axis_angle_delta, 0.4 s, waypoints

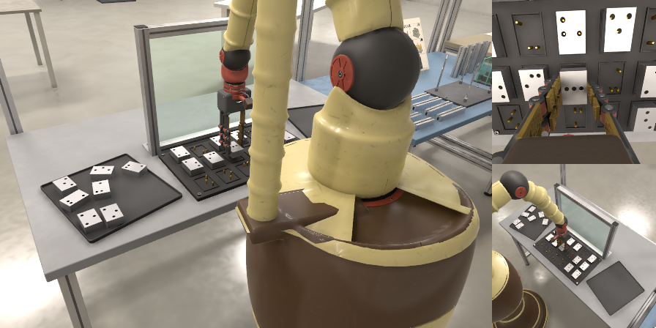R 565 60 62, 0 0 -100, 28 -96 0, 41. Base. Camera -433 364 648, 80 -28 -54, -31 -95 4

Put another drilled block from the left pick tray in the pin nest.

position: 0.1 0.0 -1.7; rotation: 0.26 -0.95 0.18 0.2; gripper: 3.1
base: 0.0 0.0 0.0
